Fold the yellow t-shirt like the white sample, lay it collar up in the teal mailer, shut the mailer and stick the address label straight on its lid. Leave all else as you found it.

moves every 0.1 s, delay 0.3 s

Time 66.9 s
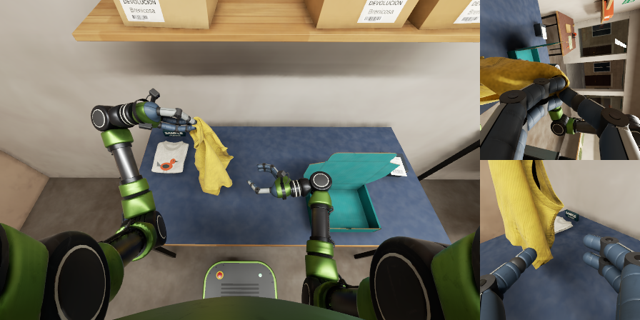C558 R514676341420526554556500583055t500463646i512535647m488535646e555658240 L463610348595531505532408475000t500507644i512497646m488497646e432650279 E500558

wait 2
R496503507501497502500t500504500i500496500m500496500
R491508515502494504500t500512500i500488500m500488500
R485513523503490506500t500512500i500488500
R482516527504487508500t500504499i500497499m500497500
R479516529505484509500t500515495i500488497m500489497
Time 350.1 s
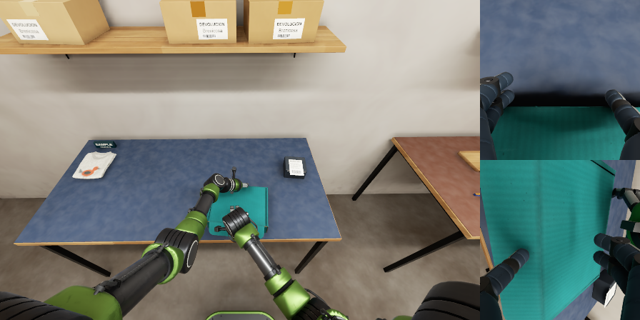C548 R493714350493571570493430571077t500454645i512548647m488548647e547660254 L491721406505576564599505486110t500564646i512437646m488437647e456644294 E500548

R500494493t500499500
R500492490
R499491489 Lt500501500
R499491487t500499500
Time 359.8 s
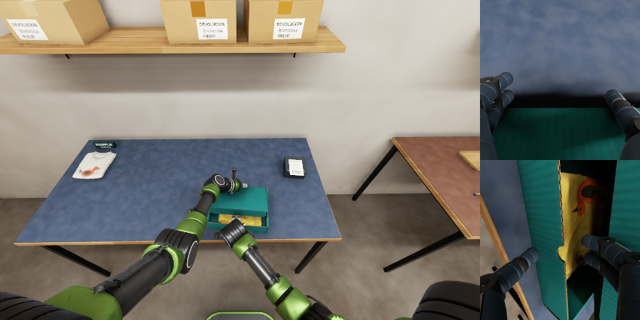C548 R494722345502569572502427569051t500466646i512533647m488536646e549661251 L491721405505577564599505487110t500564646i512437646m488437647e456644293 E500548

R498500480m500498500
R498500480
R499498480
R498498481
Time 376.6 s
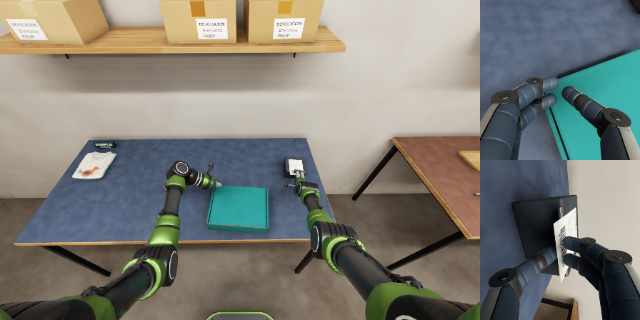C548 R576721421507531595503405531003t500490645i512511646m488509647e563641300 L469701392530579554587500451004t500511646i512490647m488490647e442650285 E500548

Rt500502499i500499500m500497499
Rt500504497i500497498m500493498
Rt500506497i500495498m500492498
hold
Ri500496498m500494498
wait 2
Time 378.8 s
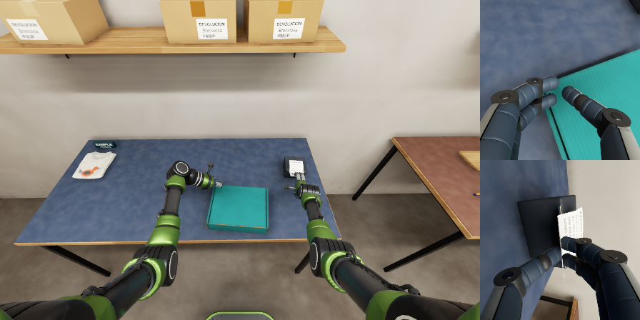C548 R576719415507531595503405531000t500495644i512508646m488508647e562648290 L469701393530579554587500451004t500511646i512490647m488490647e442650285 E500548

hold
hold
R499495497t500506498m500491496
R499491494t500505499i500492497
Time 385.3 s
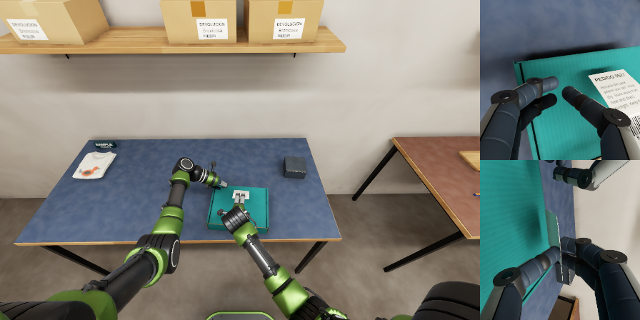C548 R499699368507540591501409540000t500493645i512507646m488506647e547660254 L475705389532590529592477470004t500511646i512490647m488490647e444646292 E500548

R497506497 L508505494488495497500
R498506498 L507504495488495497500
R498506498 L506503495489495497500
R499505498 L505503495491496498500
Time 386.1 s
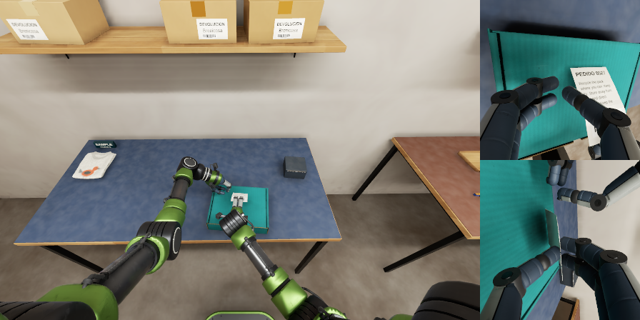C548 R497704367507541591500409541000t500493645i512507646m488506647e546660255 L480709385538592507592463491004t500511646i512490647m488490647e444641299 E500548

hold
R500501500
R500503501499500500500
R500505500498500500500
R500505497496500500500
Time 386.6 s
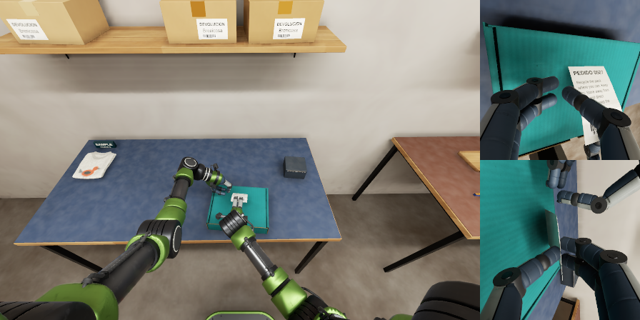C548 R497705367507541591500409541000t500493645i512507646m488506647e546660255 L480709385538592505592462493004t500511646i512490647m488490647e444640300 E500548

R500506495495500500500
R500507494494500501500
R501509494493500501500 L504499498
R500509494492500501500 L507501498
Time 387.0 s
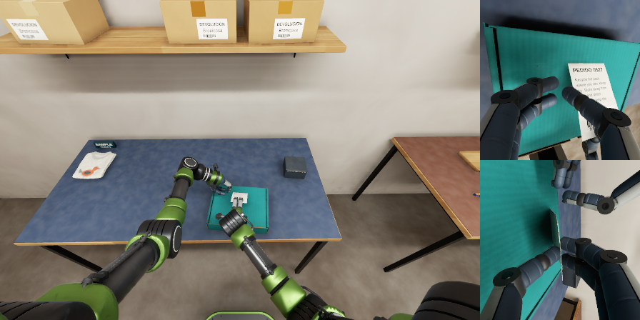C548 R497707367507544589500410544000t500493645i512507646m488506647e545660256 L480709385538592505592462493004t500511646i512490647m488490647e444640299 E500548

R500509495491500500500 L511502498
R500509495491500501500 L514503498
R500510495491500501500 L515503497
R500510496492500501500 L516504497
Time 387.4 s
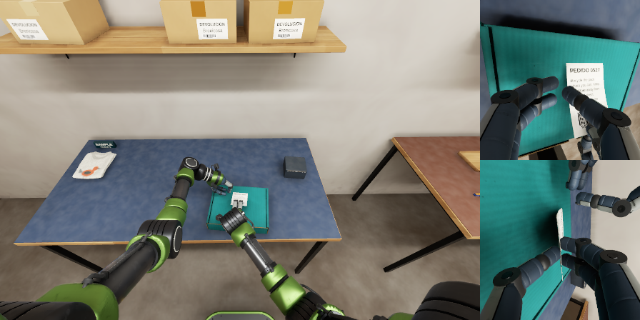C548 R497710365507551586501414551000t500493645i512507646m488506647e545660257 L482709385538592505592462492004t500511646i512490647m488490647e445640299 E500548

R500508497492500501500 L516504497
R501507497493500500500 L516504497
R501506498494500500500 L516503497
R500506498495500500500 L516503497
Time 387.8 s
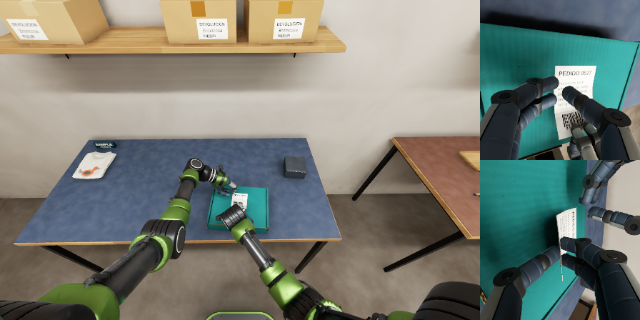C548 R496714364506560580501420560000t500493645i512507646m488506647e544659259 L487711384538592505592463493004t500511646i512490647m488490647e447640299 E500548

R500504499 L514502497
R500503498498500501500 L511502497
L507501498
R501500499499500500500
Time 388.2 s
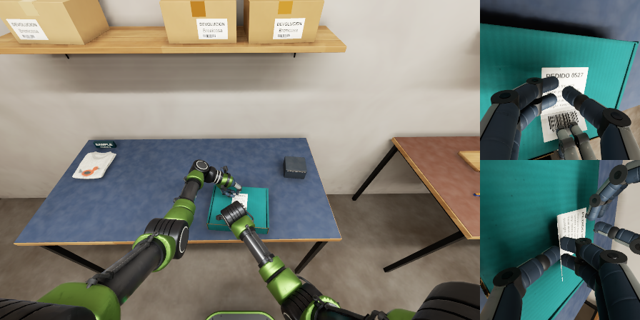C548 R496717363506566575501425566000t500494645i512508646m488506647e542658262 L493713384538592505592463492004t500511646i512490647m488490647e450640300 E500548

hold
hold
hold
hold
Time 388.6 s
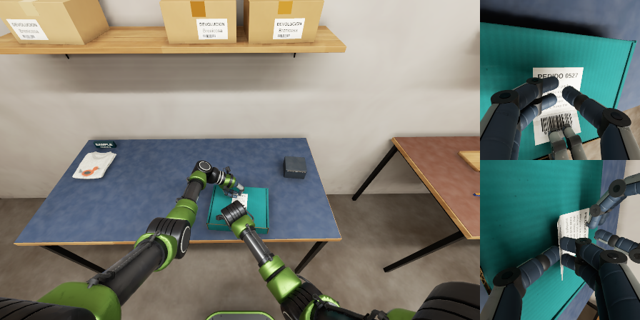C548 R496717363506567574502426567000t500494645i512508646m488507647e542658262 L494713384538592505592462492004t500511646i512490647m488490647e450640300 E500548

L502500498
L503502498
L504503498
L505504498499500500500
L506504497
L506504497498500500500
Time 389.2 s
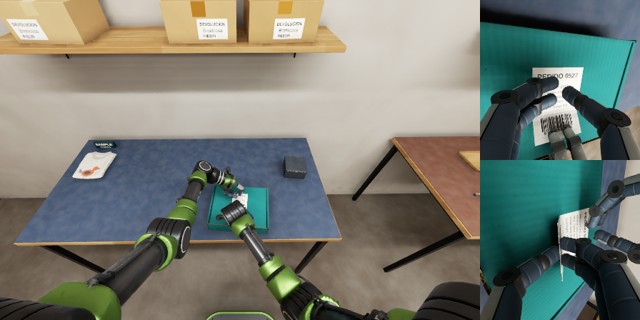C548 R496717363506567574501426567000t500494645i512508646m488507647e542658262 L495714383538592505592462492004t500511646i512490647m488490647e451640300 E500548

L505505497
L504505498498501501500
R500500499 L502505498
L501504498
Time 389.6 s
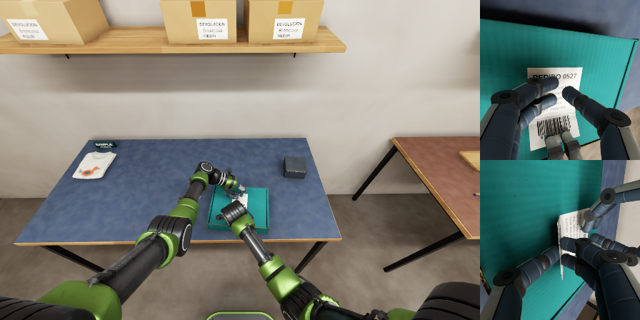C548 R496717363506567574501426567000t500494645i512508646m488507647e542658262 L497716383538592504592462493004t500511646i512490647m488490647e451638302 E500548

L500503499
Rt500506498m500495498
hold
hold
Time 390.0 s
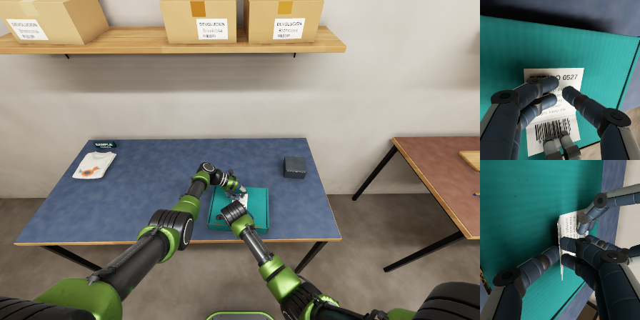C548 R496717363506567574501426567000t500494645i512508646m488507647e542658262 L497718383537593502593463493004t500511646i512490647m488490646e452636305 E500548

Li500499501
Lm500497502
hold
Rt500504498i500498500m500496498 L500502498i500498501
Rt500501499i500499500m500499499 Lm500496502
Rt500499500i500501500m500501500
Rt500498500i500502500m500502500 Li500497501m500495502
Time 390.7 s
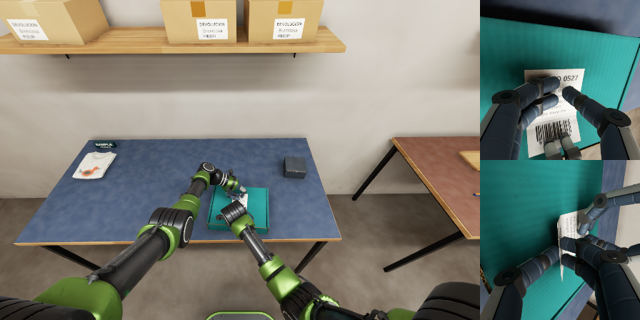C548 R496717363506567574501426567000t500493645i512508646m488507647e542658262 L497718383537593502593463493002t500511646i512491646m488492646e452635306 E500548

Rt500497500i500504500m500504500 L501501498
Rt500496500i500505500m500505500 Li500496501m500494502
Rt500491500i500507500m500508500
Rt500490500i500504500m500506500
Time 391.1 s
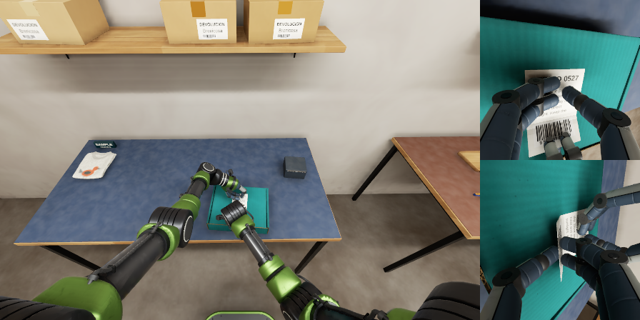C548 R496717363506567574501426567000t500492645i512509646m488508647e542658262 L497718383537593502593463493002t500511646i512492646m488492646e452635306 E500548

Rt500492500 Li500496502m500494503
Rt500493500
Rt500494501i500501501 Lm500493503
R501499499
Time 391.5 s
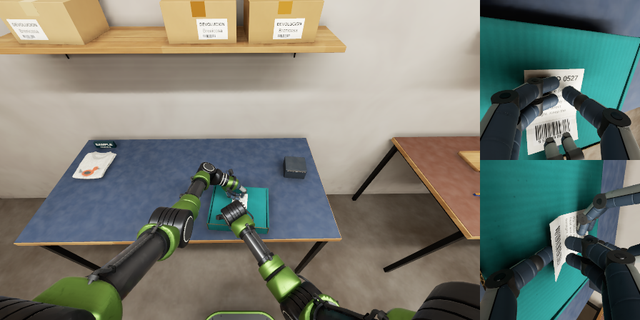C548 R496717363506567574501426567013t500485645i512515646m488515647e542658262 L497718383537593502593463493003t500511646i512491646m488491646e452635306 E500548

R501497500
R501496501
R501496502
R501497502t500498501 Lm500492503
R501498501
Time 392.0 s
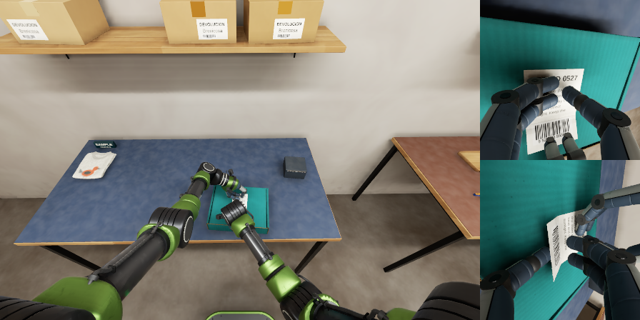C548 R496716364506567574501426567017t500482645i512516647m488516647e542658263 L498718383537593502593463493003t500511646i512490646m488491646e452635306 E500548

R500498497t500501501 Li500496502
R500499493t500502501
R499499488t500503500
R499498484
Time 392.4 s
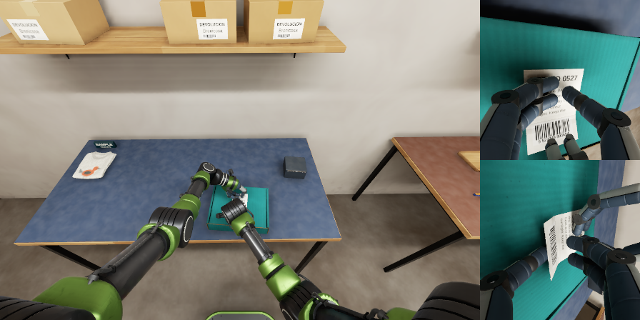C548 R496715364506567574501426567020t500479646i512516647m488516647e542658263 L498718383538593502592463493003t500511646i512490647m488491646e452635306 E500548

R498496480t500503499 Lm500491503
R498496479t500503499
R499496484
Rt500503498 Li500496501
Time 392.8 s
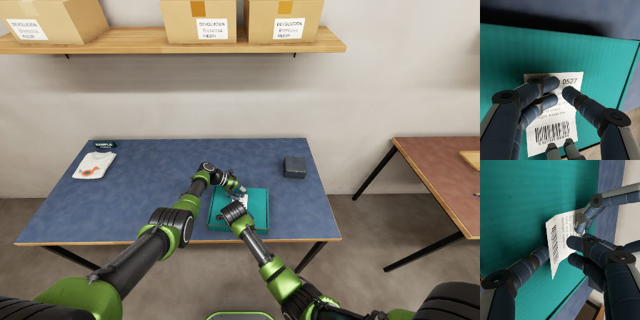C548 R496715361506567574502426567019t500480647i512516647m488516647e543659260 L498718383538593502592463493003t500511646i512491647m488491646e452635305 E500548

R499498496t500503498
Rt500503498 Lm500490503
Rt500501499
Li500496501
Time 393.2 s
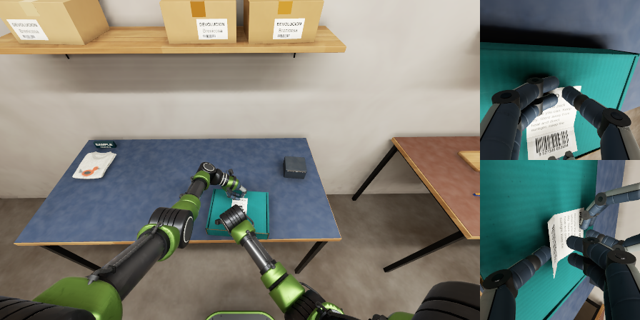C548 R496715357506567574502425567017t500482647i512516647m488516647e544659258 L498718383538593502593463493003t500511646i512490647m488491646e452635306 E500548

Rt500499501
hold
R499500501
Lm500490504
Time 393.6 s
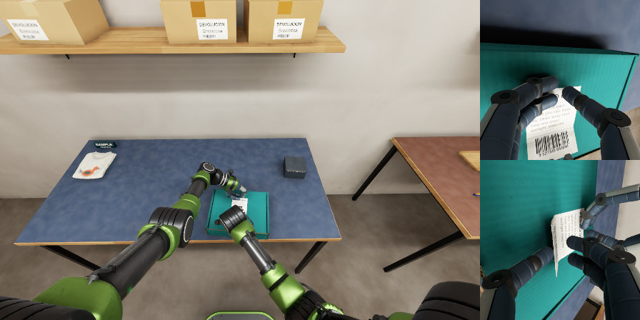C548 R496714357506567574501426567015t500484645i512516647m488516647e544659258 L498718383538593502592463493004t500511646i512490647m488490646e452635306 E500548

hold
hold
R500499497
R500498495 Li500497501m500489504
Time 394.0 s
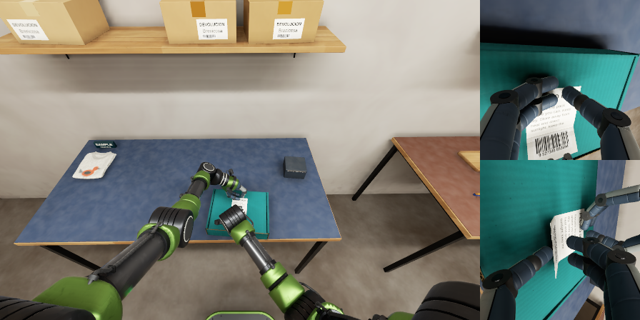C548 R496715357506567574501426567016t500483646i512516647m488516647e544659258 L498718383538593502592463493004t500511646i512490647m488491646e452635306 E500548

R500497494
R500497494
Li500498501
hold
hold
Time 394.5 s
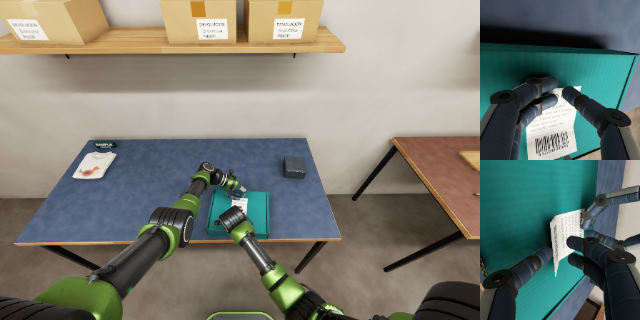C548 R496714356506567574501426567016t500483646i512516647m488516647e544660257 L498718383538593502592463493004t500511646i512489647m488491646e452635306 E500548

R499499494t500505500i500495500m500496500
R499499488t500506500i500494500m500495500
R498499480t500506500i500494500m500495500
R497500475t500506500i500494500m500495500 Lm500488504
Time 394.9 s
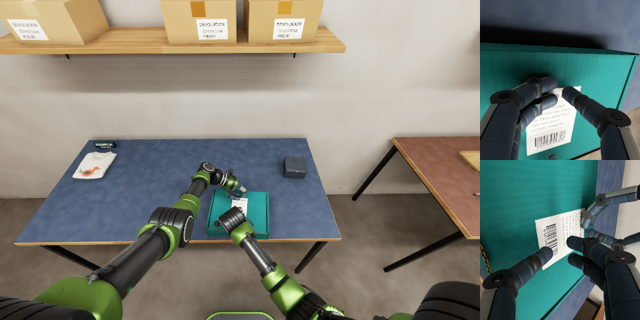C548 R496714355506567574501426567016t500483646i512516647m488516647e545660257 L498718383538593502592463493004t500511646i512489647m488491646e452635306 E500548

R497500471t500506500i500494500m500495500 Li500499501
R497501470t500505500i500494500m500495500
R497504469t500501499i500498499
R497507471t500505498i500496498m500497499
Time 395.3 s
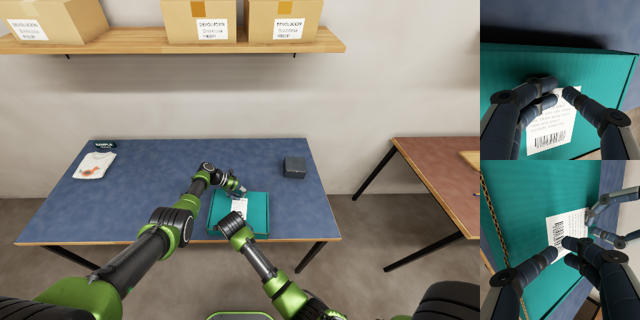C548 R495713349506567574501426567003t500490646i512510647m488511647e547660253 L498718383538593502592463493004t500511646i512489647m488491646e452635306 E500548

R497512473t500507497i500494498m500495498
R498516477t500507497i500494498
R499522485t500503499i500497499m500498499 Lm500488505
R500527494t500502500i500498499m500499500
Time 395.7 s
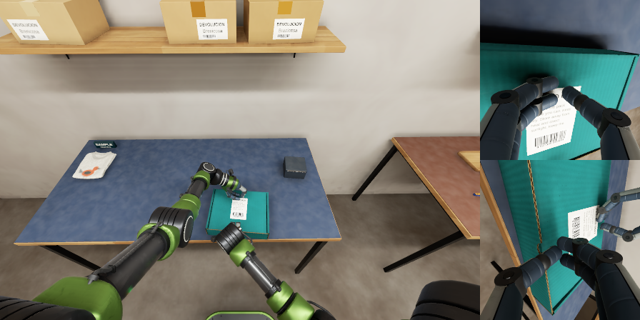C548 R494715339506567574501426567000t500494645i512505646m488506647e551661247 L498718383538593502592463493004t500511646i512490647m488490646e452635306 E500548

R500529501 Lm500487505
R500528504t500502499 Lm500487504
R501522506t500501499i500498499
R501515507
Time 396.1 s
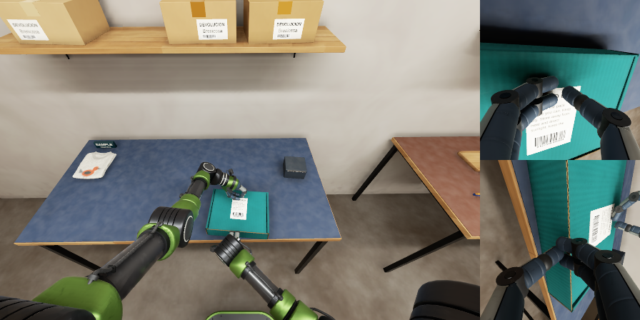C548 R494722333506567574501426567000t500496645i512504647m488505646e553661245 L498717384538593502593463493004t500511646i512489647m488490647e452635306 E500548

R501507506 Li500499500
Rt500502499 Li500499500
Li500500499
Ri500498499
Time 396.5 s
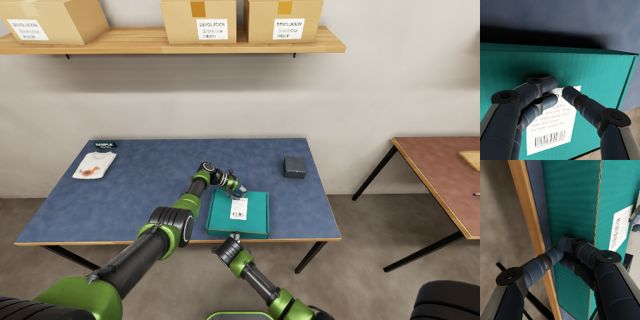C548 R494730335506567574501426567000t500495645i512504647m488505647e551661247 L498717383538593502592463493004t500511646i512489647m488491647e452635306 E500548

Li500501500m500486504
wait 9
L501503496m500486504
L502503494
L504503491
L505503487500500500500m500487503
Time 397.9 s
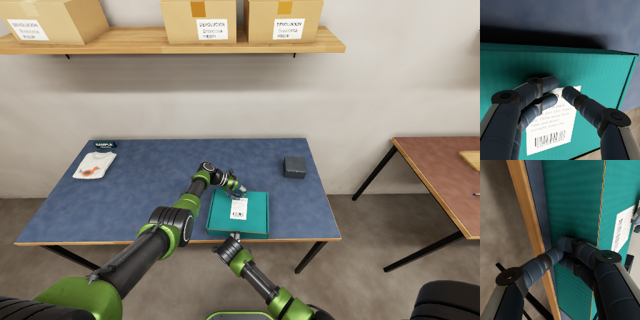C548 R494731335506567574501426567000t500495645i512504646m488504646e551661247 L498717384538593502592463493004t500511646i512490647m488490647e452634307 E500548

L505504484
L503504482m500489503
L501504482m500490503
L500504481m500491503
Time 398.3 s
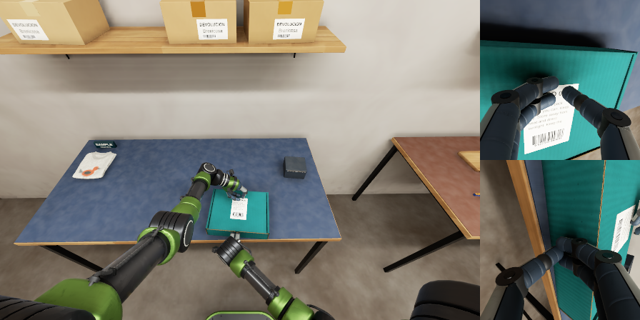C548 R494731335506567574501426567000t500495645i512504646m488504646e551661247 L499717382537593502593463493005t500511646i512490647m488487647e453637303 E500548

L500504481m500492503
L499503481
L499503481m500493504
L499503481
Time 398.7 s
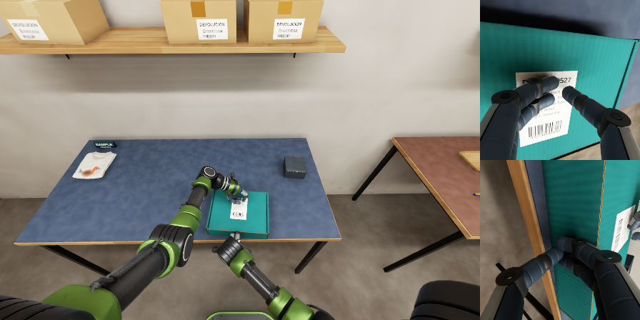C548 R494731335506567574501426567000t500495645i512504646m488504646e551661247 L499717377537593502593463493005t500511646i512490647m488487647e452643296 E500548

L499503481m500493503
L499503481m500493503
L499503481
L499502481m500493502
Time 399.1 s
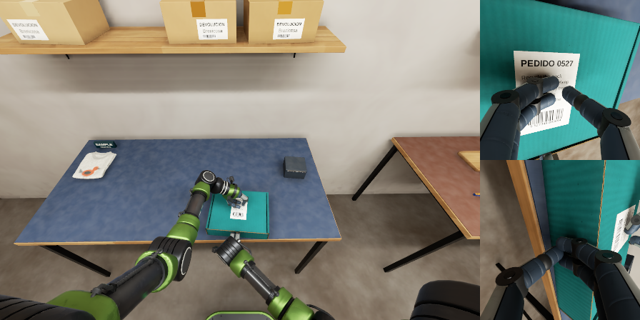C548 R494731335506567574501426567000t500495645i512504646m488504646e551661247 L499717371537593503593463493005t500511646i512490647m488488647e451648289 E500548

L499502482m500494502
L499502482
L500502483
L500502484m500495502
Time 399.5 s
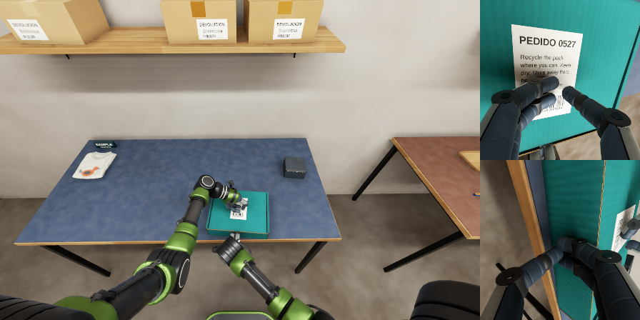C548 R494731335506567574501426567000t500495645i512504646m488504646e551661247 L499717366538593502593463493004t500511646i512490647m488489647e451652282 E500548

L500502487
L499502490
L500502493m500496501
Lm500496501
